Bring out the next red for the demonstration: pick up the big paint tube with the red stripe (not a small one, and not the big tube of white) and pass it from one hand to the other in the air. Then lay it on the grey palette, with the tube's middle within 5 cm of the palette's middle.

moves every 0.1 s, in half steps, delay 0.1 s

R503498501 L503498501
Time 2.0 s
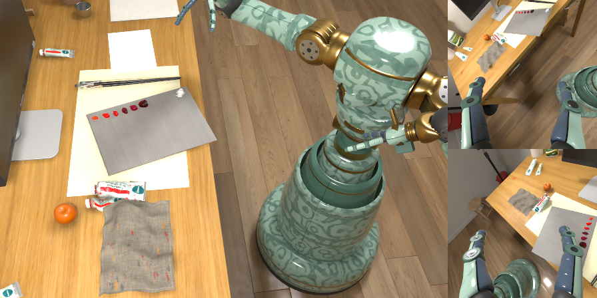C552 R487650459472562427421527554083t500451596i500549597e508677522 L571670395428564526560539570083t500550596i500451597e638690366

R501500502
R496502500499504498500
R485510502499508494500
R473518503498512489500
R461526501496518486500e495520492 Le500502500
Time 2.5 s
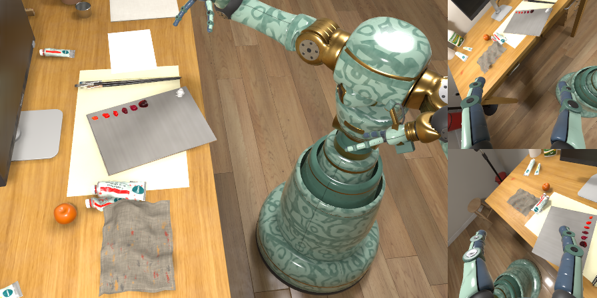C552 R484652459471563428424530557083t500450596i500549597e508679522 L571670395428564526560539570083t500550596i500451597e638690366

R452536499497522483500e493524488
R446546496497526480500e491532482
R439558493498528478500e491536478
R438568484499530475500e491532478
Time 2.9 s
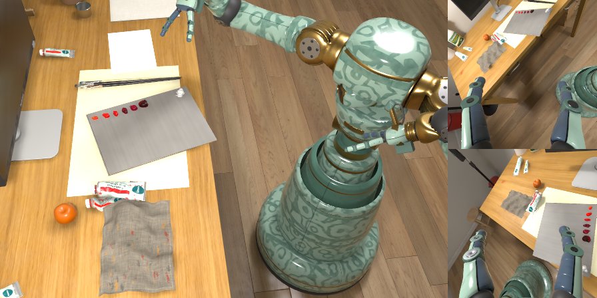C552 R473661459467565432439541568083t500450596i500549597e506685518 L571669395428564526560539570083t500550596i500451597e638690366

R439580477501530476500e489534471
R442584468504530476500e487532464
R448588455510528478500e484532451
R458590444513528483500e482530441
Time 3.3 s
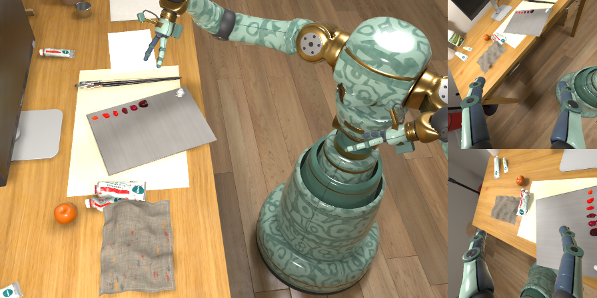C552 R459679453466573440464549580083t500450596i500549597e503693510 L571670395428564526560539570083t500550596i500451597e638690366

R466584434516526488500
R475578426519522493500
R482568422522520498500e485508427
R488556420525518506500e487500426
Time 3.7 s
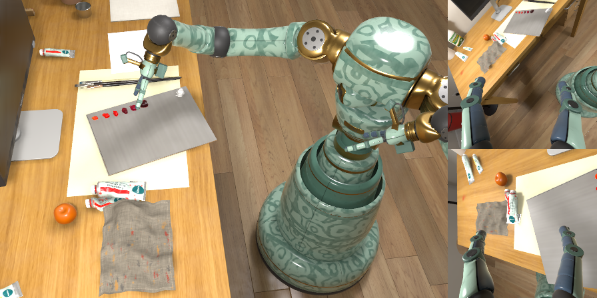C552 R452697439463582457483540590083t500450596i500549597e500696496 L571670395428564526560539570083t500550596i500451597e638690366

R494540423525516513500e489494426
R497526427524512520500e491488430
R497510431525512525500e494480430
R497498438522510528500e496476434
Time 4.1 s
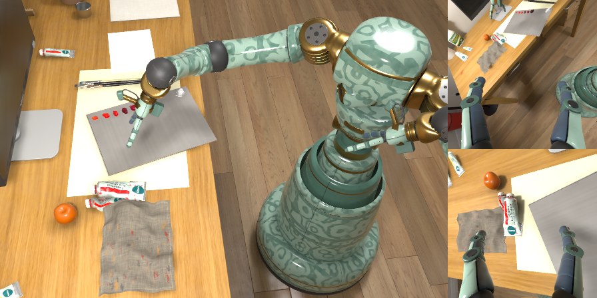C552 R449705423451584477490522597083t500450596i500549597e498694482 L571670395428564526560539570083t500550596i500451597e638690366

R498488447519508531500e500476443
R497480454515506531500e501476450
R497474462514506529500e504476453
R498474471510506527500e503478460
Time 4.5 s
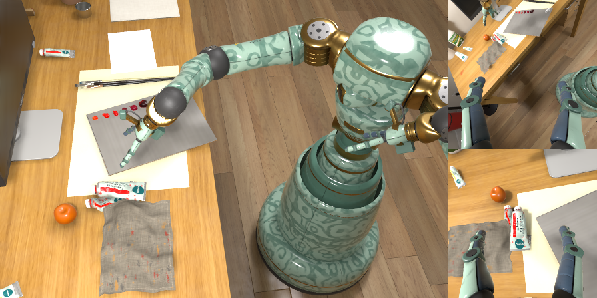C552 R448702411432573491493507600083t500450596i500549597e498688471 L571670395428564526560539570083t500550596i500451597e638690366

R501476478508504524500e504482472
R500480486506502517500e503488479
R502486492504500510500e502490485
Re501494490
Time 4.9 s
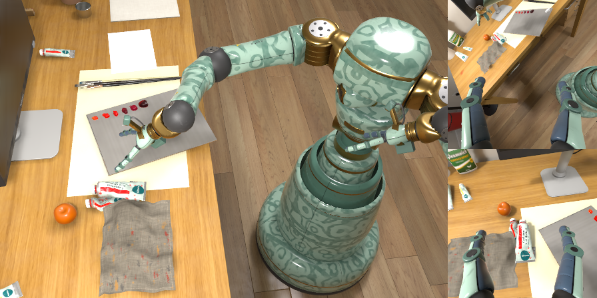C552 R447697407422562497496500600083t500450596i500549597e499685468 L571670395428564526560539570083t500550596i500451597e638690366

R501498502
hold
hold
hold
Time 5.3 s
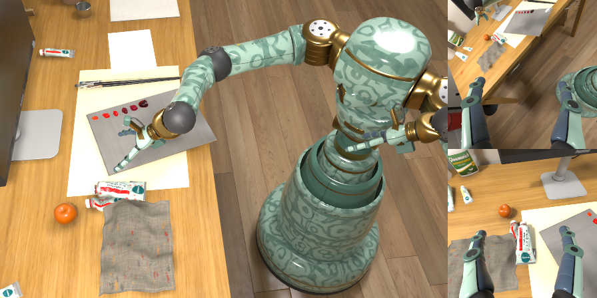C552 R447697407421562496495500600083t500450596i500549597e499685468 L571670395428564526560539570083t500550596i500451597e638690366

hold
R504498502
R505496504
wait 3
R501502502e502510492 L501502502
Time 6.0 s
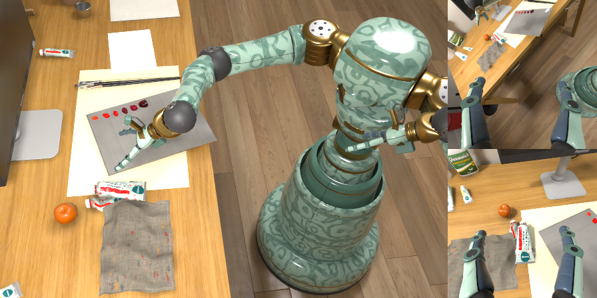C552 R447697407421562496495500600083t500450596i500549597e499685468 L571670395428564526560539570083t500550596i500451597e638690366

R502514499e506542482 L501514502e496518498
R502530499e508574476 L500530500e493534497
R503544501e512590474 L500542500e495546496
R501550502e513588475 L501550502e498552497
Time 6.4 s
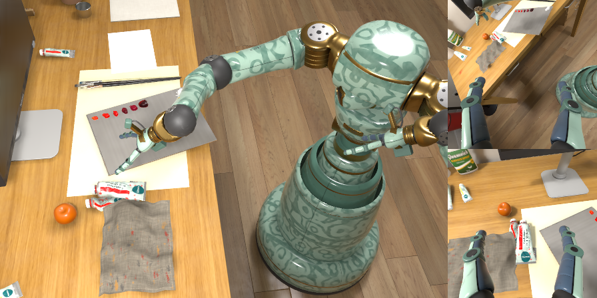C552 R447702407422562496495500600083t500450596i500549597e500698465 L570674395428564527560539570083t500550596i500451597e637696366

R501546502e510576478 L503546501500500500500e497548495
R501540502e510570478 L503540501e494544494
R502536503e510566478 L501536502e493540493
R502536503e510566475 L501536502e493540493
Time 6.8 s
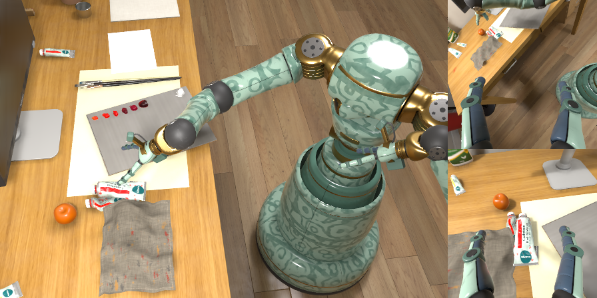C552 R447712407422562496495500600083t500450596i500549597e502714461 L571684394428564527560538570083t500550596i500451597e637706365

R501536502e514570470 L502538503e493542493
R503532501e517568463 L502532503e490540492
R504518502e518558461 L502520503e485528491
R502502503e517534466 L504506502e490514495
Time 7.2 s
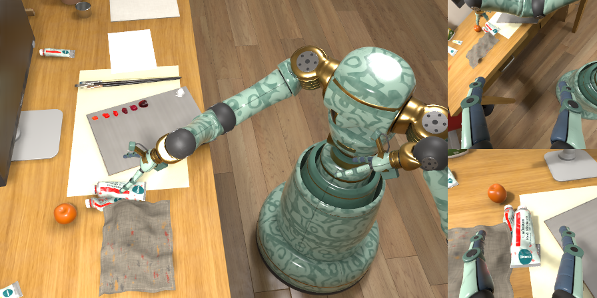C552 R447719407422562496495500600083t500450596i500549597e505727456 L571692395428564527560539570083t500550596i500451597e635712363

L498504501
R501504502
hold
R501500502
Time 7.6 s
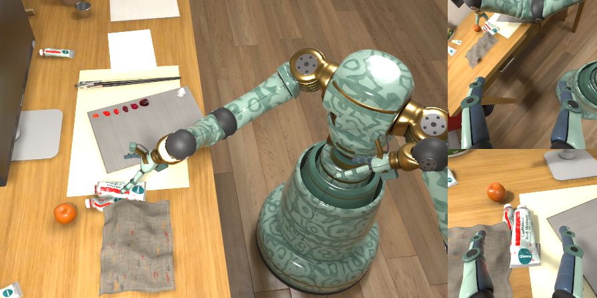C552 R447719407421562496495500600083t500450596i500549597e505727456 L571692395428564527560538570083t500550596i500451597e635713363

hold
hold
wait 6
Re489488509
R501498502e477474524
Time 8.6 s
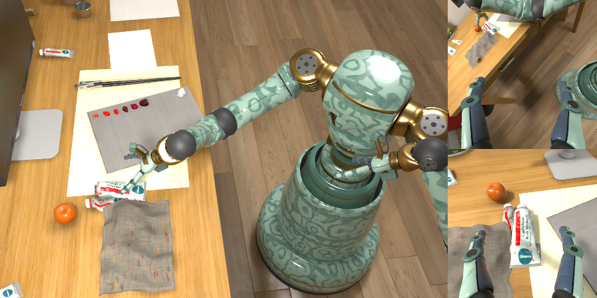C552 R447719407421562496495500600083t500450596i500549597e504726457 L571692395428564527560538570083t500550596i500451597e635713363

Re474464530
Re476460529
Re478458525
Re482458521
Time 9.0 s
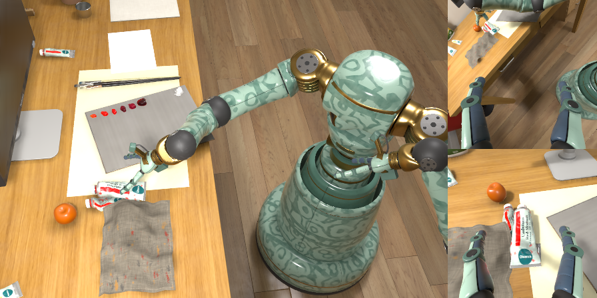C552 R447719407421562497495500600083t500450596i500549597e498718464 L570692395428564527560538570083t500550596i500451597e635713363

Re486458518
Re488458515
Re492468510
hold
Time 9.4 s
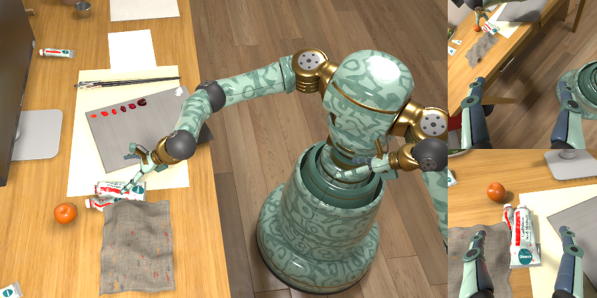C552 R447719407421562497496500600083t500450596i500549597e496710468 L570692395428564527560538570083t500550596i500451597e635713363

hold
hold
R498506501499500498500t500507500i500490500
R494514501496498498500t500512500i500488500
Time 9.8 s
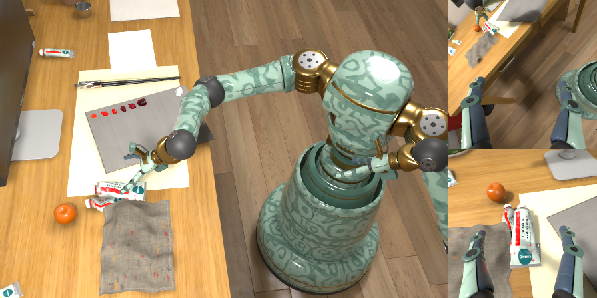C552 R447720407422562496495500600083t500452597i500547597e496710468 L570692395428564527560538570083t500550596i500451597e635713363

R492518503495498496500t500511500i500489500
R492518503494498494500t500509499i500491499
R491520501494498494500t500506500i500496500
R491520501495498496500t500503500i500499500
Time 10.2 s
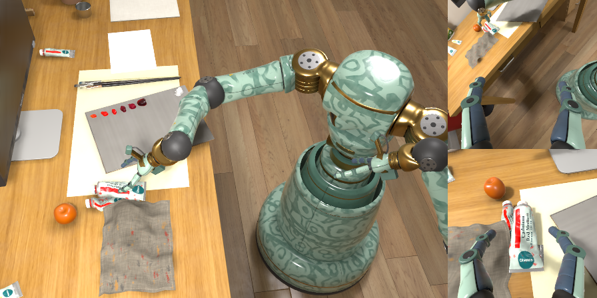C552 R445724407424565493494504600058t500465596i500534597e496711469 L570692395428564527560538570083t500550596i500451597e635713363

R492518503495498496500t500504501i500486500
R492516503t500499500i500498500
R497508502497500499500t500501500i500497500
Ri500505499
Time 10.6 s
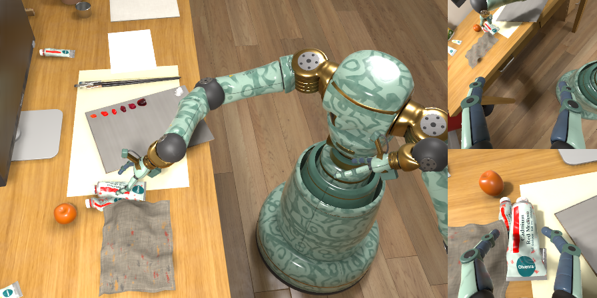C552 R443728407425566490493507600052t500466597i500529597e496713469 L570692395428564527560538570083t500550596i500451597e635713363

hold
hold
R498506501i500501500
R494514499
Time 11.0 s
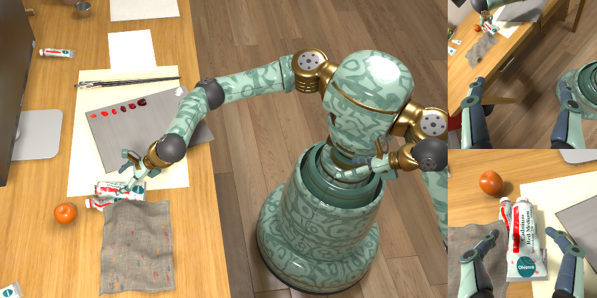C552 R443728407425566490493507600054t500467597i500532596e496713470 L570692395428564527560538570083t500550596i500451597e635713363

R493518500
R494520501
R496522500
R496522500
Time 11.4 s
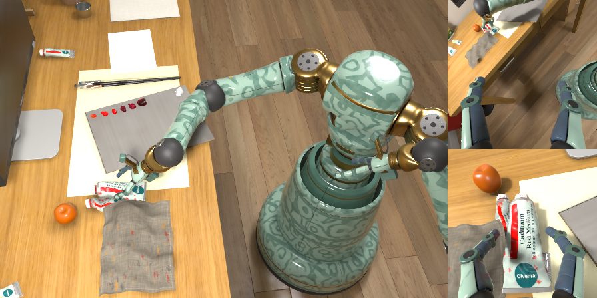C552 R441733407425566490493507600054t500467597i500533597e496715469 L570692395428564527560538570083t500550596i500451597e635713363

R494518501
R496516500
hold
R501502502
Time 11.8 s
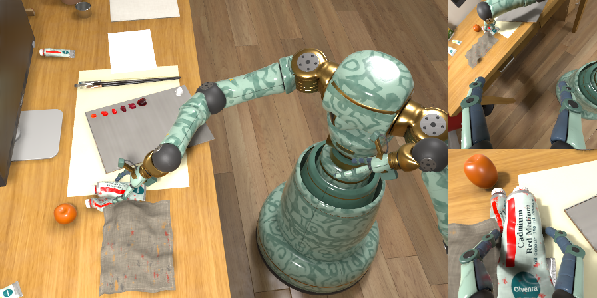C552 R440737406425566490493507600054t500467597i500533597e497716468 L570692395428564527560538570083t500550596i500451597e635713363

R501498502
hold
Rt500506500i500494500
Rt500512500i500488500
Ri500488500
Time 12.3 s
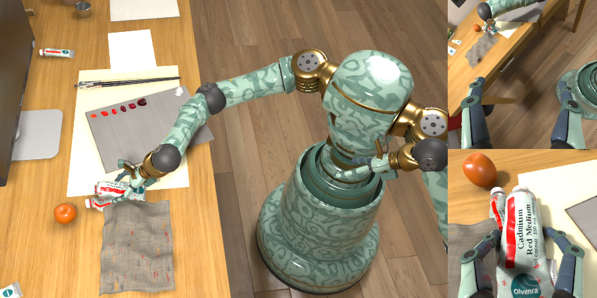C552 R440737406425566490493507600045t500472597i500528597e497716468 L570692395428564527560538570083t500550596i500451597e635713363

Ri500489500
Rt500501499i500490499
Rt500510497i500478494
Rt500520493i500468486
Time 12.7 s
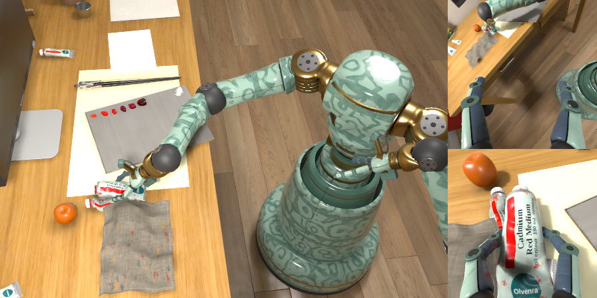C552 R440737406425566490493507600039t500474597i500524597e497716468 L570692395428564527560538570083t500550596i500451597e635713363

Rt500523493i500467485
Rt500524492i500467484
hold
Ri500466484
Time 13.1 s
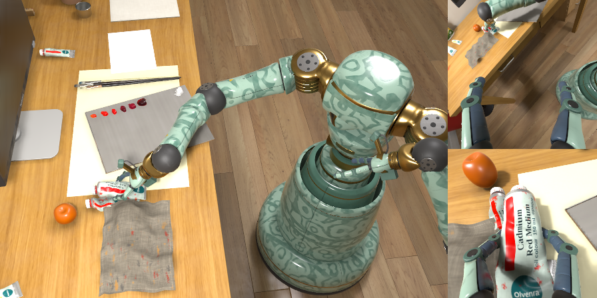C552 R440737406425566490493507600035t500476596i500523597e497716468 L570692395428564527560538570083t500550596i500451597e635713363

Rt500522493
hold
hold
hold
R503496501
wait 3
R504488502 Lt500491500i500512500
R506476501 Lt500489501i500509502
R508464502500498500500 Lt500484503i500524503
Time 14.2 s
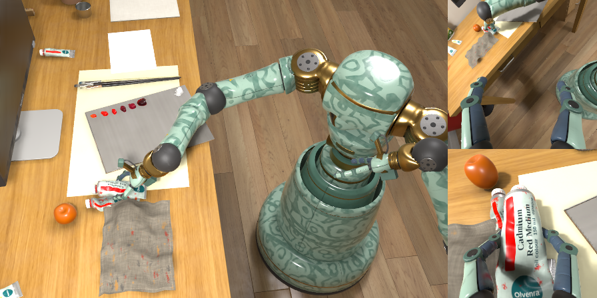C552 R440735406425566490493507600035t500476596i500523597e497715468 L570692395428564527560538570073t500543597i500459598e635713363

R513458501500494500500e495480503 Lt500498499i500502499
R514460503502484503500 Lt500501499
R514466503503476508500 Li500495497
R515470505504470510500 Lt500499499
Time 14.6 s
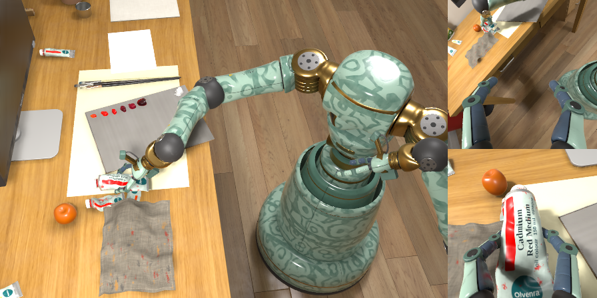C552 R442727406425564483483506598035t500476596i500523597e495712472 L570692395428564527560538570066t500539597i500463597e635713363

R519470504504466510500 Lt500487500i500519499
R523472502504464510500 Lt500498500i500499500
R524474501504464510500 Li500497500
R527476502504464510500
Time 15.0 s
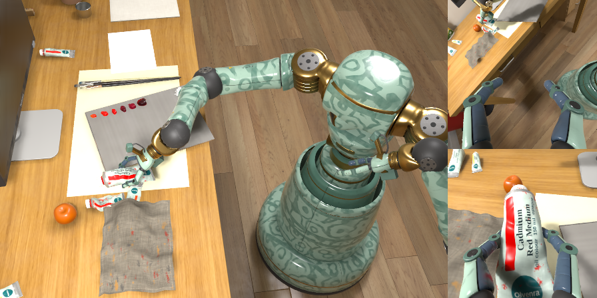C552 R446722406427560466458501591035t500476596i500523597e495711480 L570692395428564527560538570057t500535597i500467597e635713363

R528478504504464510500
R530482503504464510500
R532484501504464510500
R532484501504464510500 L496500500
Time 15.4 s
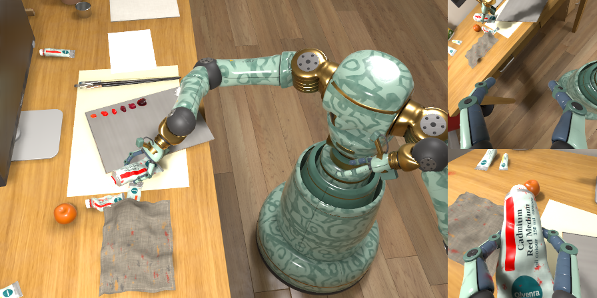C552 R453718406435556449436495576035t500476596i500523597e495710488 L570692395428564527560538570064t500537597i500463597e635713363

R532484501504466510500e502486529 L488500500500502500500
R532486501503466508500 L478500499501504502500
R532486501503464508500 L469500500501504502500
R532486501504464510500 L458500500501506502500
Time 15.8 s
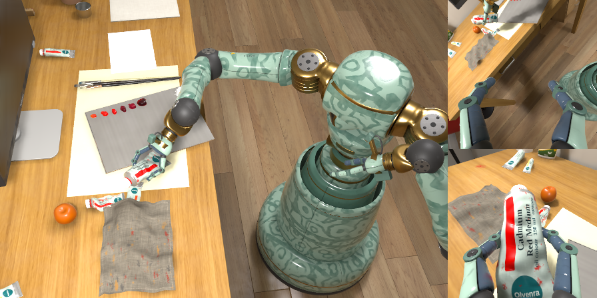C552 R459715406447553435419488557035t500476596i500523597e496707495 L566692395428564528561538569064t500537597i500463597e631714363

R532486501504464510500 L448502500502508503500
R532486501504464510500 L441502499502508503500
R530486503504466510500 L436502500502508503500
R531486500504466510500 L433502499502508503500
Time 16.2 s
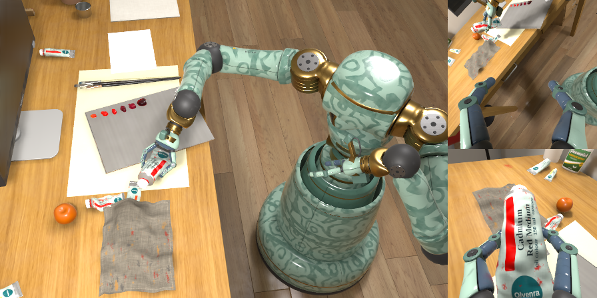C552 R466713406461552424408481534035t500476596i500523597e496705499 L553693394429562534565538566064t500537597i500463597e620714363

R531484500504464510500 L432502497502508503500
R533484500504464510500 L432502497501508506500
R533486500504464510500 L435502498501508506500
R533486500504464510500 L435502498502510503500
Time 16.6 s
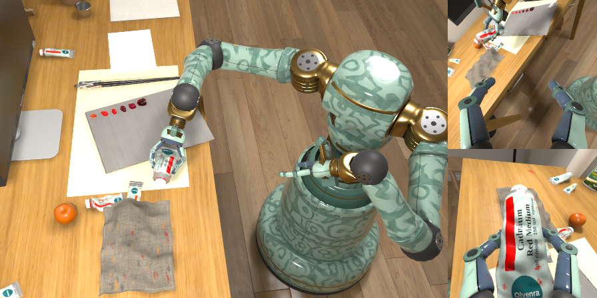C552 R472710406479552417404474508035t500476596i500523597e497704501 L538694394429559539568540562064t500537597i500463597e609715366

R531484500502464511500 L435502498502510503500
R531484500502464511500 L433502499502508503500
R532486499504464510500 L433500499502508503500
R532486499504464510500 L435502498502508503500
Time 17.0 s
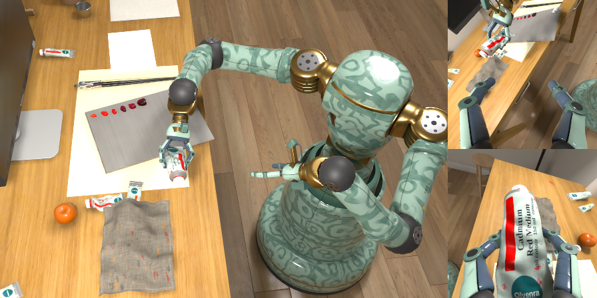C552 R479708406497553415407467482035t500476596i500523597e497704500 L523694394431557545571540558064t500537597i500463597e598713369

R532486499504464510500 L435502498503508505500
R531486500504466510500 L440500498503508505500
R529486501504468510500 L445500499502508503500
R528488499503472508500 L455500500501506502500
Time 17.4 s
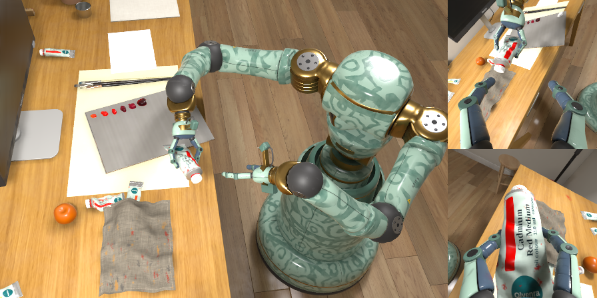C552 R485705405515556418418461459035t500476596i500523597e496705497 L509695393433554550574540554064t500537597i500463597e589709375

R523490500504478507500e496496482 L464500499501504502500
R517490501503484505500i500466483e497496488 L476500499
R513492501502488503500e497498488 L486500500501502502500
L494498501
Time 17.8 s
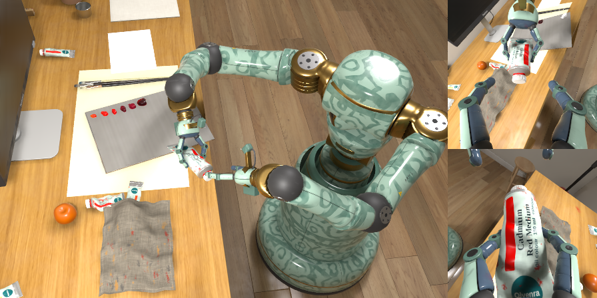C552 R489704405523558422425459447035t500476596i500523597e495704495 L503695393434553552575541553064t500537597i500463597e584706378

R504496500
hold
R503498501
hold
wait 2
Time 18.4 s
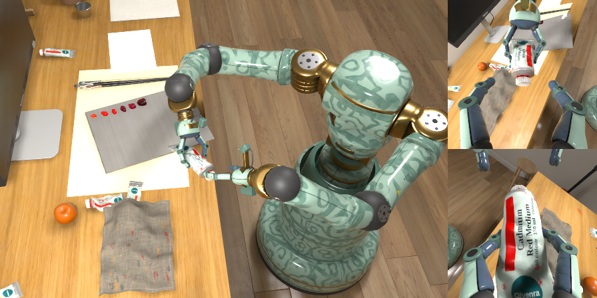C552 R489704405524558422426460447035t500476596i500523597e495704495 L502695393434553553575541553064t500537597i500463597e584706378

hold
hold
L507496500
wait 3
L497504507t500496500i500505500
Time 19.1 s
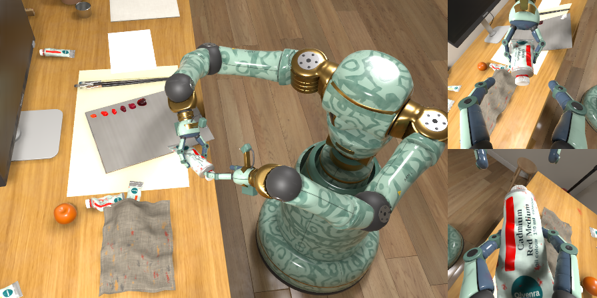C552 R489704405524558422426460447035t500476596i500523597e495704495 L503695393434553553575541553064t500537597i500463597e584706378

L491508513501500502500t500484499i500522499
L485512517t500496500i500506500
L481516519502500503500t500484498i500523497
L481518522t500506500i500492500
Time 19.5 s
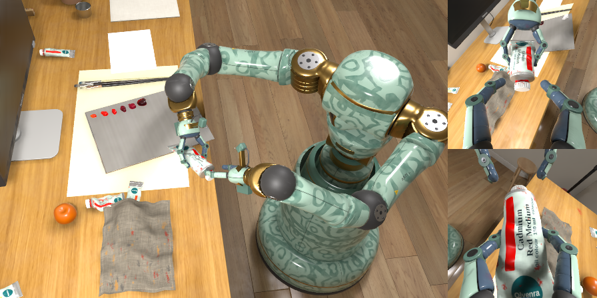C552 R489704405524558422426460447035t500476596i500523597e495704495 L499698396433552553574541553041t500528597i500476597e582708380

L479518523502498503500
L479518520
L481516519
L485512517
